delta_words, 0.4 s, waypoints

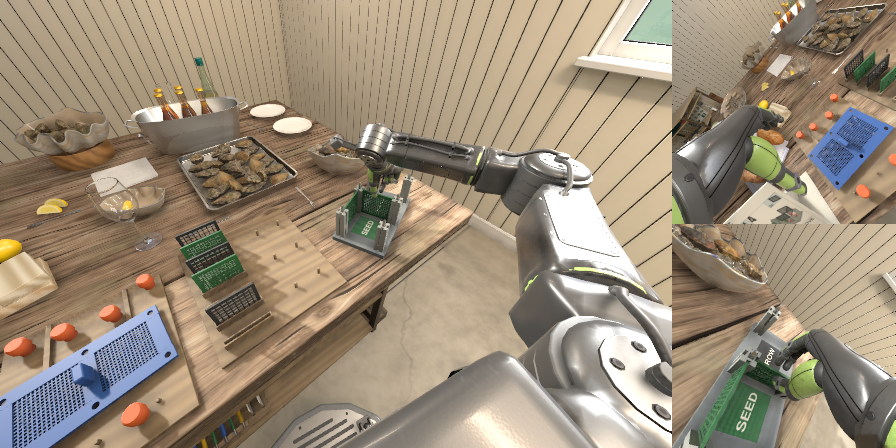R 120 430 566, 1 100 1, 49 -1 87, 15, tips 14 31 124, 24 61 126, 7 61 125, -10 42 57, -22 41 52. L -514 223 47, 0 100 1, 42 1 -91, 96, tips 15 12 123, 21 -106 124, 4 -106 125, -13 -107 122, -28 -104 102. Base. Camera 546, 0 71 71, 100 0 0

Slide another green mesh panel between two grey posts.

R left 30 up 51 near 20 ccw 5 open 6t501498500i500504500m500504500r500499505l500498504 L right 0 tipaway 0 B500500500
